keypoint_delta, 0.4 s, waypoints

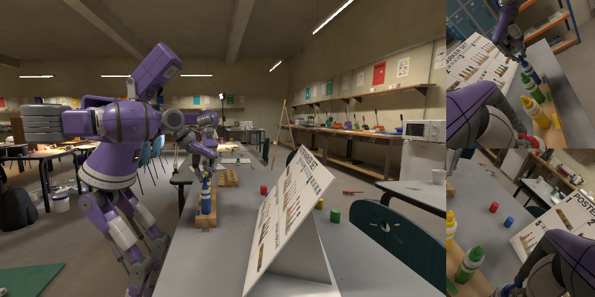R -63 201 653, 0 100 0, 95 0 32, 2, tips 15 34 125, 16 57 126, 7 44 66, -10 41 59. L -74 202 892, -1 100 -5, -31 4 95, 1, tips 15 -34 125, 16 -57 126, 7 -44 66, -10 -42 59. Base. Camera 1181, 0 15 99, 100 1 0

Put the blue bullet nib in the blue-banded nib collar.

R500508500504499501496499499t501507498i501493498m500500500r500500500 L500508500501500496499501504t501493498i501508498m500500501r500501501 B500500500
